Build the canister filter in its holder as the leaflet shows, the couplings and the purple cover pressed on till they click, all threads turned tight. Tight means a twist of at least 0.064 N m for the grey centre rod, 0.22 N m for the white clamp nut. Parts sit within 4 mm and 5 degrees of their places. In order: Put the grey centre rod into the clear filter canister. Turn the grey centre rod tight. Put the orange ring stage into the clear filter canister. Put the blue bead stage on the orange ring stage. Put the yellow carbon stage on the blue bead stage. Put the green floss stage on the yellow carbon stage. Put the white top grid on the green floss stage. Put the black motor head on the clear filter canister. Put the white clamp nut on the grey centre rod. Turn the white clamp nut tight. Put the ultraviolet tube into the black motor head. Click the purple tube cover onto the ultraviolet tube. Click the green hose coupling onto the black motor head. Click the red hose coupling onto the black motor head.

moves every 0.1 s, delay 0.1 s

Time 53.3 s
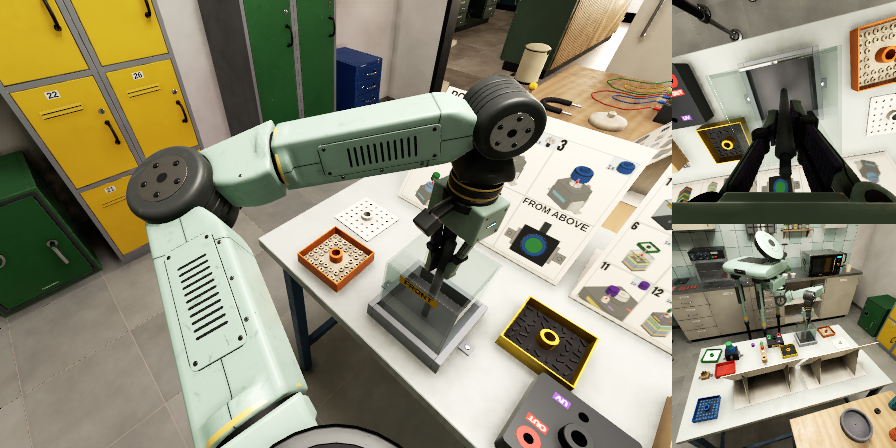C543 R543600329500600500455500589014e456561322 E500544

hold
hold
R500500500500500500510
hold
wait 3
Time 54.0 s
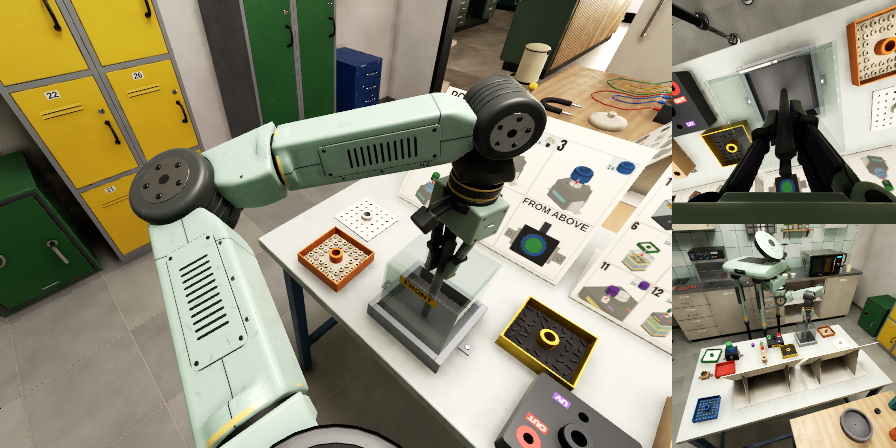C543 R543600329500600500456500590014e456561322 E500544

hold
hold
hold
R500500500500493500500
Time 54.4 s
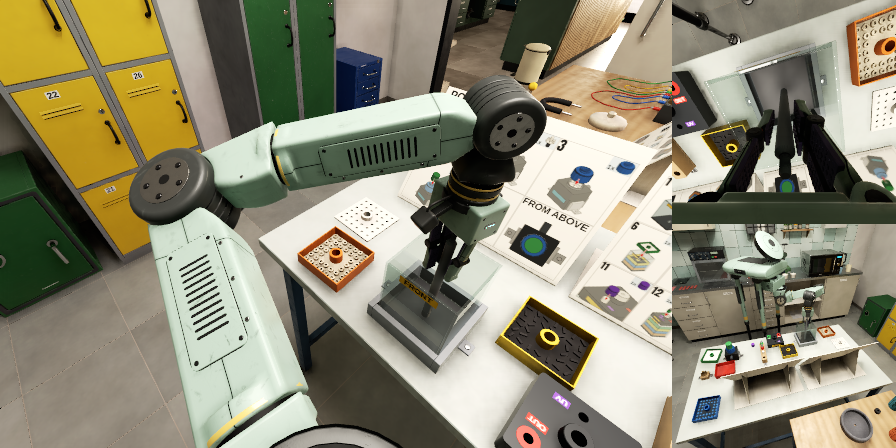C543 R543600329500600500455500590024e456561322 E500544

R500500500500482500500
R500500500500469500500
R500500500500457500500
R500500500500449500500e496476490
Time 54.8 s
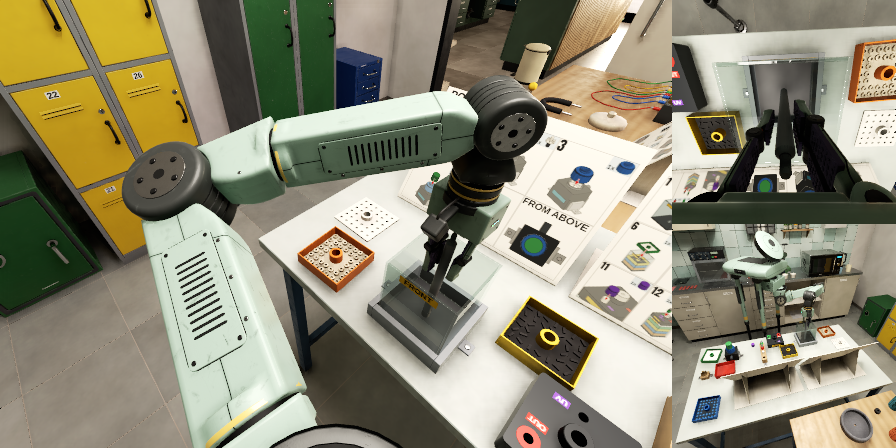C543 R543600329500600500430500572024e455558321 E500544

R500499500500446499500
R500499500500445499500
R500500500500445499500e498484492
R500500500500445500500e499493497
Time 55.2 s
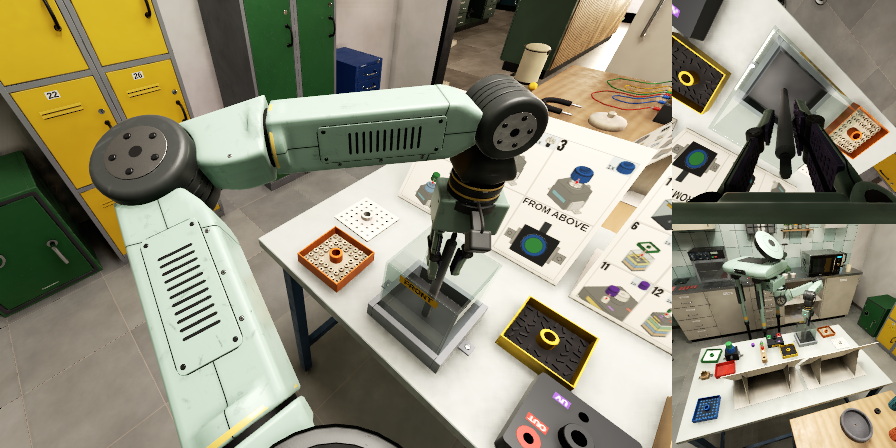C543 R543600329500600500400500494024e454547316 E500544

R500500500500446500500e501499500
R500500500500447500500e500501500
R500500500500446499500e499500499
R500500500500445499500e500501500
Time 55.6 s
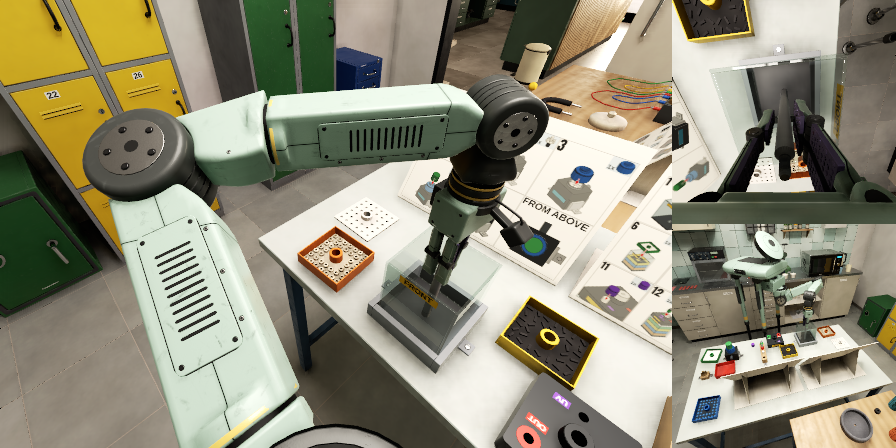C543 R543600329500600500425500434024e454547316 E500544

R500500500500446500500e500499500
R500500500500446500500e500500500
R500500500500446500500e500498499
R499500500500446500500e499501500
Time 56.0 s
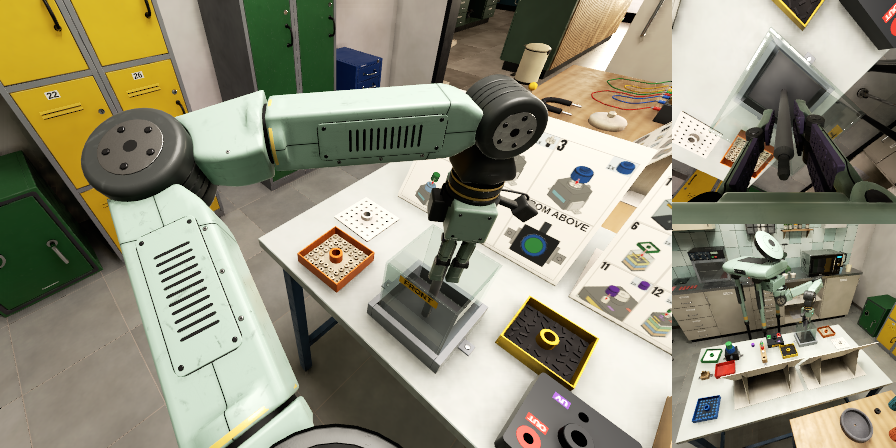C543 R543600329500600500493500400024e454547316 E500544

R499500500500446500500e499500500
R500500500500447500500e500500500
R500500500500445500500e500498499
R500500500500446500500e500499499
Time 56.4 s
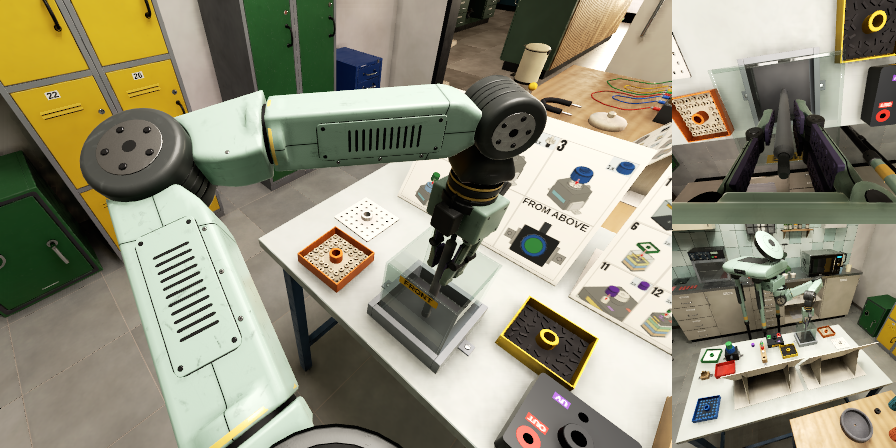C543 R543600329500600500564500423024e454547316 E500544

R500500500500446500500e500504502
R500500500500446500500e500500500
R500500500500446500500e500502501
R500500500500446500500e500498499
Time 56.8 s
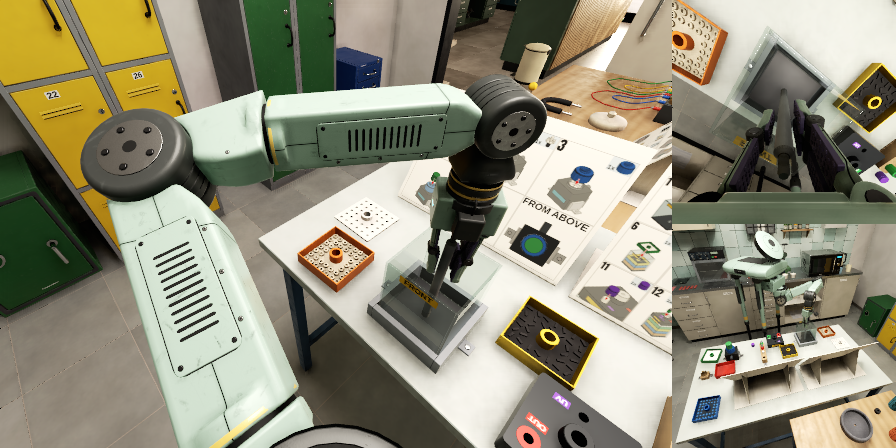C543 R543600329500600500599500489024e454547316 E500544

R500500500500446500500e500502501
R500500500500445500500e500497499
R500500499500446500500e499501500
R500500500500451500500e499499499
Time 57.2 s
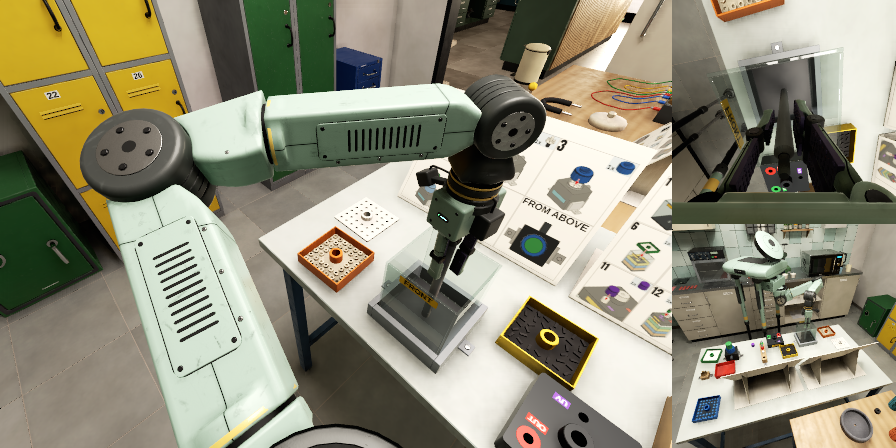C543 R543600329500600500579500561024e454547316 E500544

R500500500500460500500
R500500500500474500500
R500500500500488500500
R500500500500497500500
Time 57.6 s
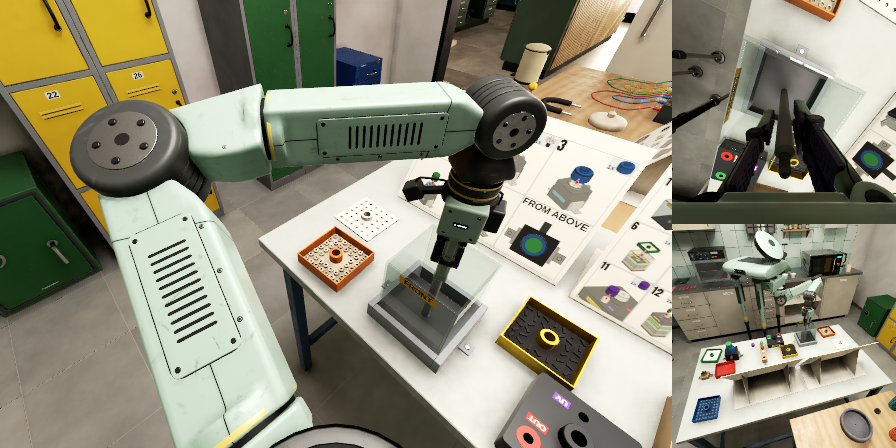C543 R543600329500600500540500592024e454544315 E500544

hold
R500500500500500500486
R500500500
hold
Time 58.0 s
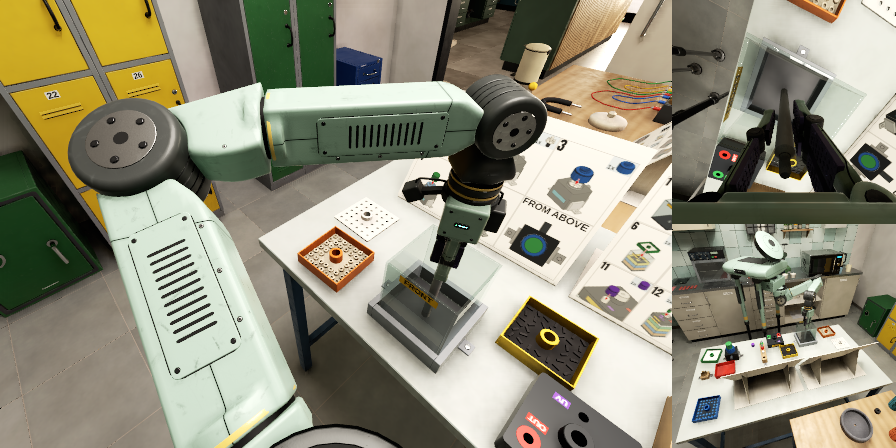C543 R543600329500600500539500592017e454544314 E500544

hold
hold
hold
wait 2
R500500500500511500500e500508504
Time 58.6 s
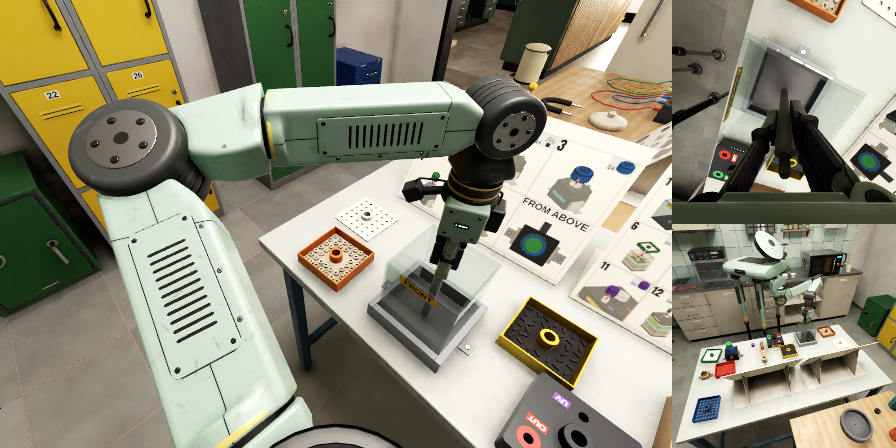C543 R543600329500600500539500592014e454544314 E500544

R500500500500524500500
R500500500500537500500
R500500500500546500500
R500500500500550500500e502524511
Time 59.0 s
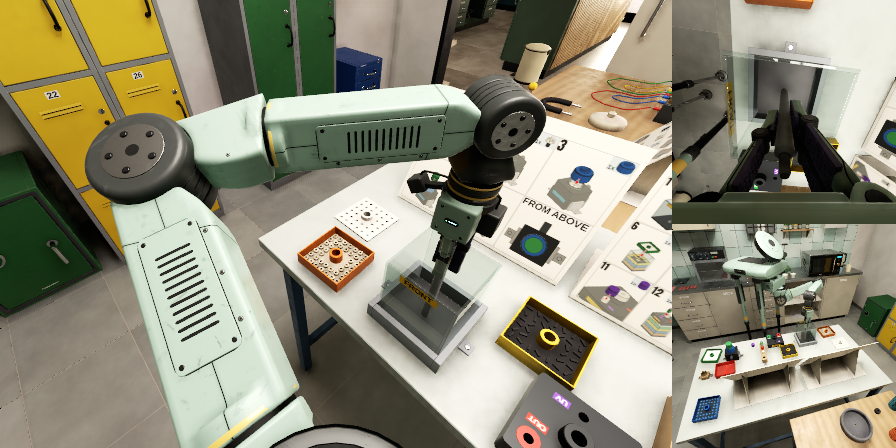C543 R543600329500600500571500570014e454548317 E500544

R500500500500551500500
R500500500500552500500e501507503
R500500500500552500500
R500500500500551500500e500498499
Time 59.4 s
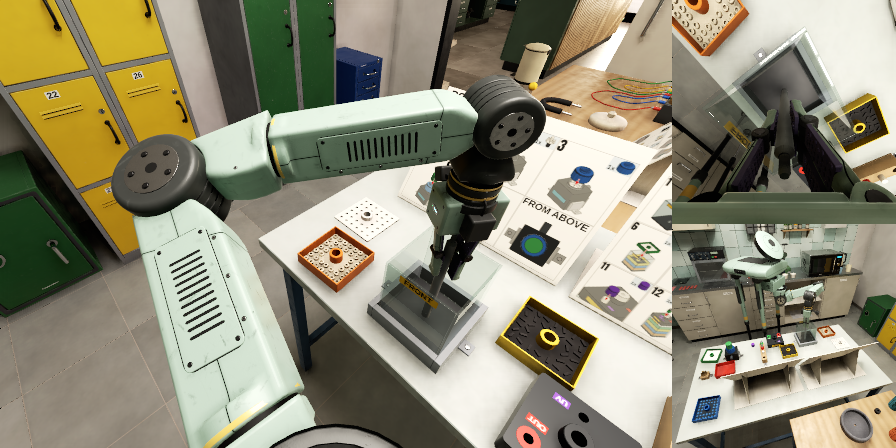C543 R543600329500600500600500504014e455555320 E500544

R501500500500551500500e500500500
R500500500500553500500e499496498
R500500500500552500500e499498499
R500500500500551500500e500502501
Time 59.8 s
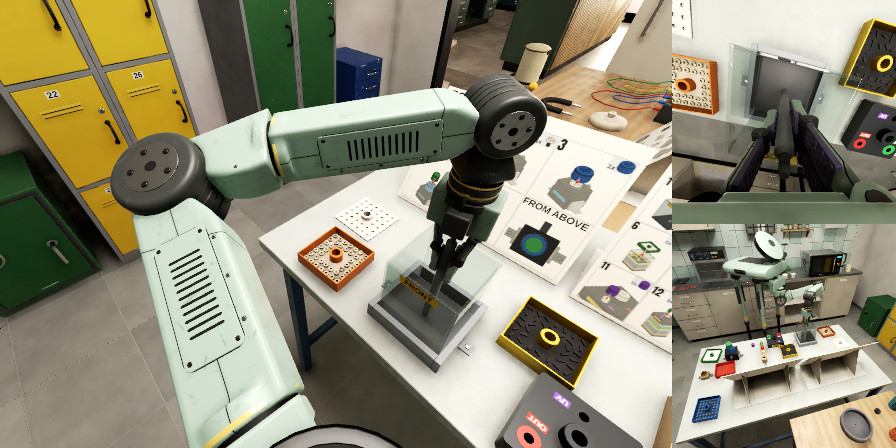C543 R543600329500600500577500437014e455555320 E500544

R501500500500552500500e500499500
R501500500500553500500
R500500500500550500500e499499499
R500500500500542500500e499498499
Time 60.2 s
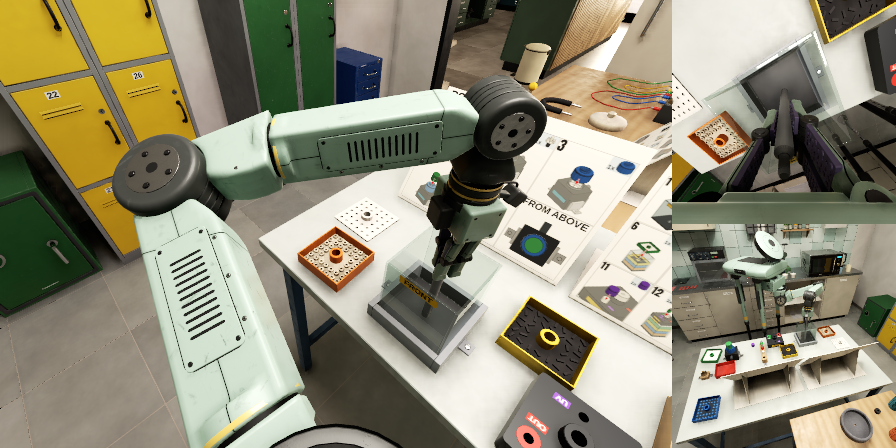C543 R543600329500600500514501401014e455556320 E500544

R500500500499533500500
R501500500499530500500e501504502
R501500500500529500500e499495498
R500500499500528500500
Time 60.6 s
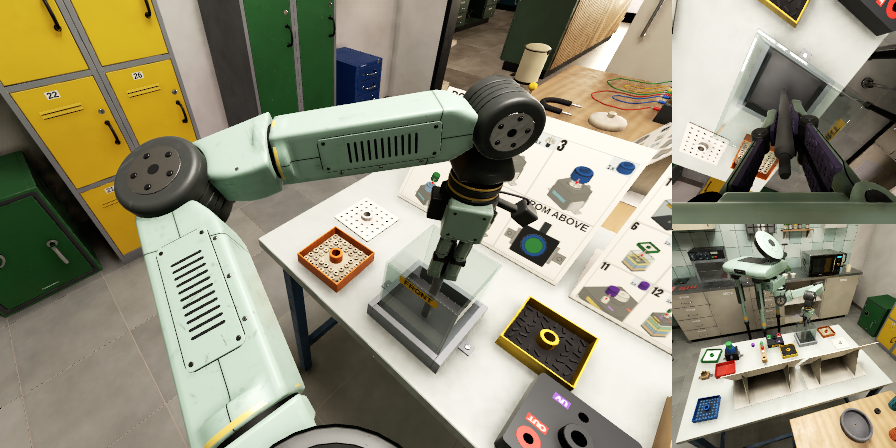C543 R543600329500600500466500406014e455556320 E500544

R500500499500528500500
R500500500500528500500e500503501
R500500500500528500500e499493497
R500500500500527500500
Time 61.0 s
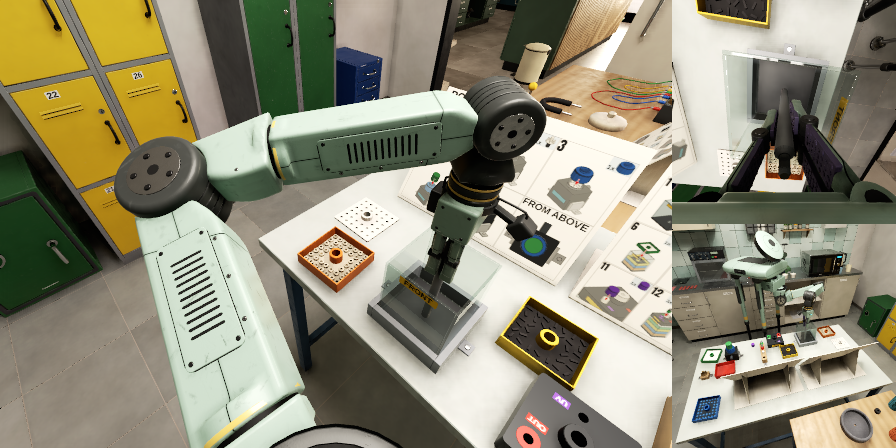C543 R543600329500600500432500426014e455556320 E500544

R500500500500528500500
R500500500499529500500e502507503
R500500500500527500500e501500500
R500500500500499500500e500500500
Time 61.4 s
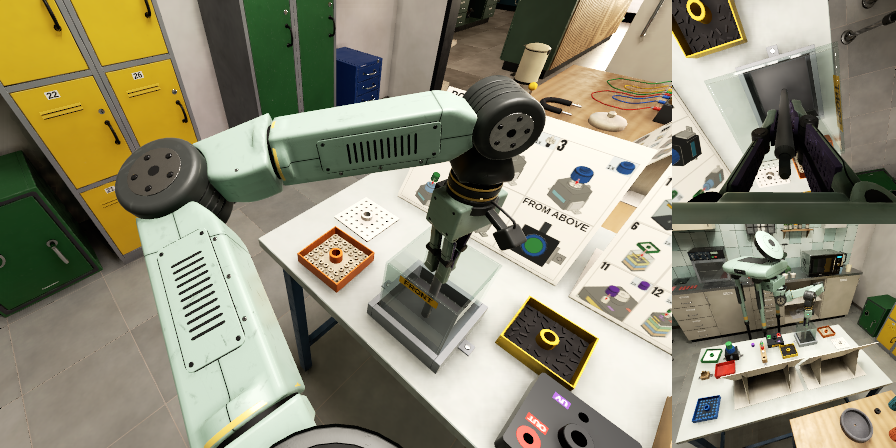C543 R543600329500600500409500458014e455557320 E500544

hold
hold
hold
hold
R500500500500511500500e499498499
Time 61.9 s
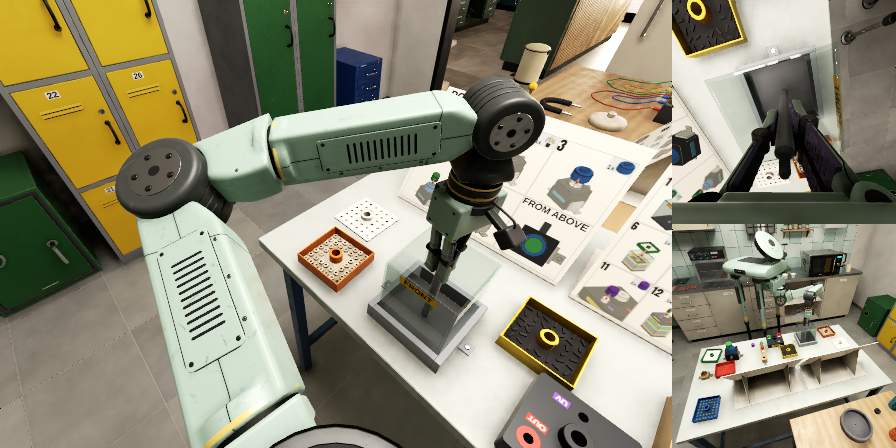C543 R543600329500600500411500454014e455557320 E500544

R500500500500520500500e499492497
R500500500500519500500
R500500500500512500518
R500500500500506500500
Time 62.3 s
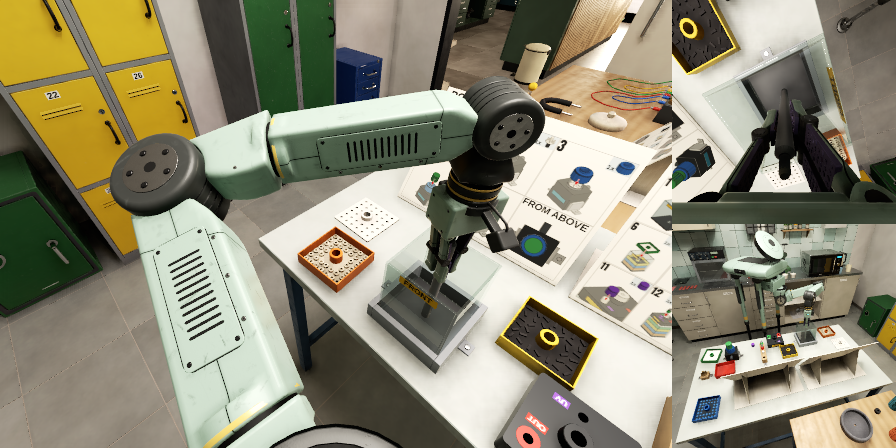C543 R543600329500600500404500471014e454555320 E500544

hold
hold
hold
hold
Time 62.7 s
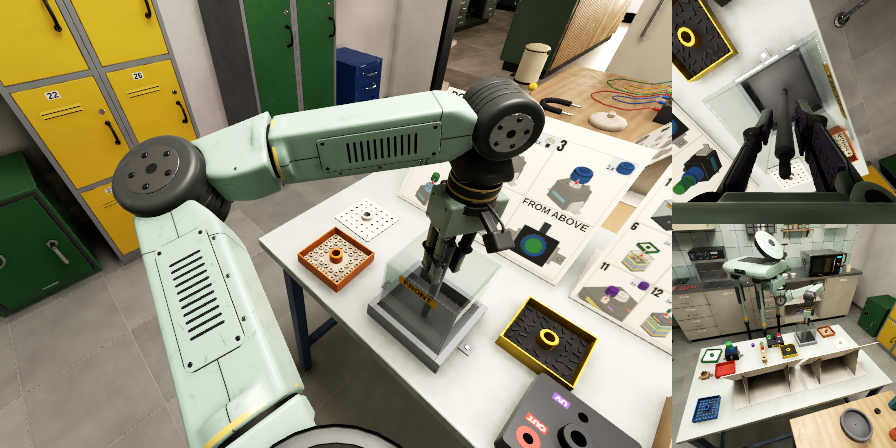C543 R543600329500600500403500476032e454556320 E500544

hold
hold
R500491500
R500481500
R500468499
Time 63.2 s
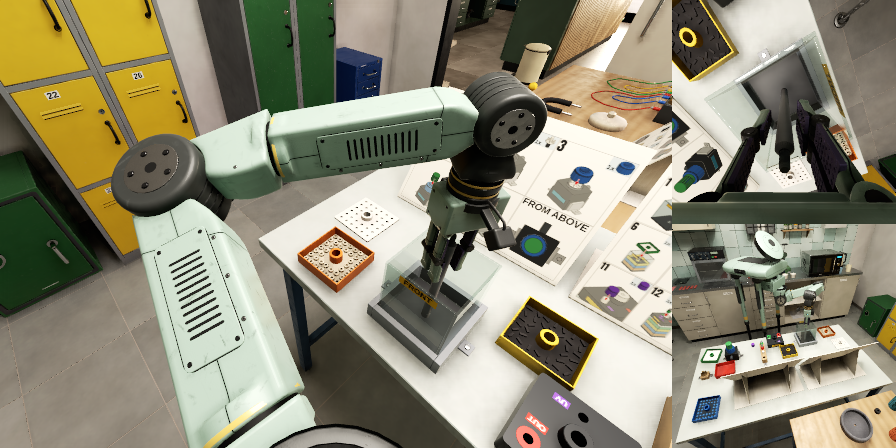C543 R543598329500600500403500476032e455555320 E500544

R500461500
R500456500e507476494
R499457501500498500500
R493467506501490501500
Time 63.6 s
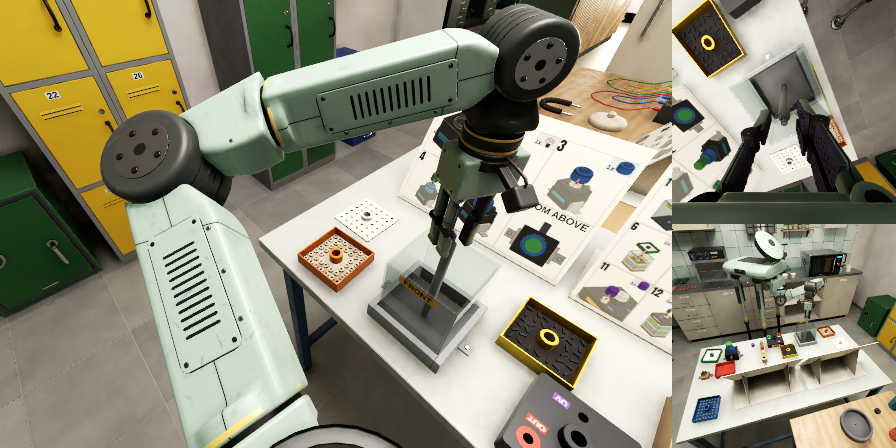C543 R543582329500600500403500476032e456548318 E500544

R486482511502480501506
R481497516502472501500
R478506519501468500510
R475513522499467499500
